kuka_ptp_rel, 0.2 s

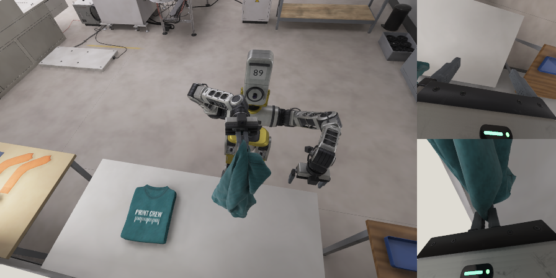R joints 152 13 -110 70 -108 47 -114, 556 -23 818, 98 18 5, -18 98 0, 8. L joints 139 26 -126 55 -49 107 -159, 496 252 529, 0 0 -100, 0 100 0, 110. Torso joints 485. Base. Camera 940 -22 1391, -57 -17 -81, -20 98 -6

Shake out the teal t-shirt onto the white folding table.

R: PTP_REL {A1 -0.53, A2 2.99, A3 -1.67, A4 9.48, A5 -5.20, A6 0.98, A7 8.16}
R: GRIP(4.4)
L: PTP_REL {A1 0.06, A2 0.01, A3 0.01, A4 0.12, A5 0.01, A6 -0.02, A7 0.09}
